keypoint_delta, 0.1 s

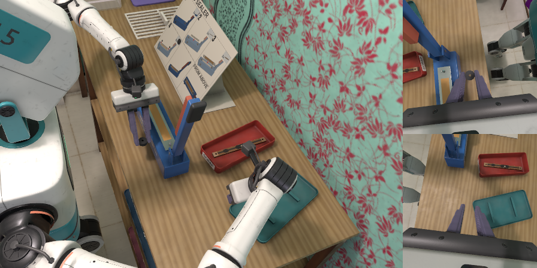R 183 864 517, -13 93 35, 93 0 36, 29. L -90 914 731, 15 93 -34, -92 0 -39, 26. Base. Camera 1028, 8 76 64, 100 -10 0

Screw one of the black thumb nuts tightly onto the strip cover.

R500500500 L539490516523500510476500490 B500500500
